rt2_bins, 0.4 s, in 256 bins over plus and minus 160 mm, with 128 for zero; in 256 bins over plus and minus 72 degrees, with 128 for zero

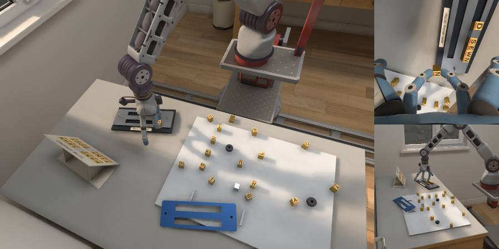R 801 -255 87, 0 0 -100, -91 -41 0, 126, tips 18 -98 131, 18 104 128, -18 14 150, -18 -15 149. Camera 1184 109 758, -50 -29 -82, -39 92 -8

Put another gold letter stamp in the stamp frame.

0 108 60 128 128 128 120 0 128 128 128 128 128 128 128 128 128 128 128 128
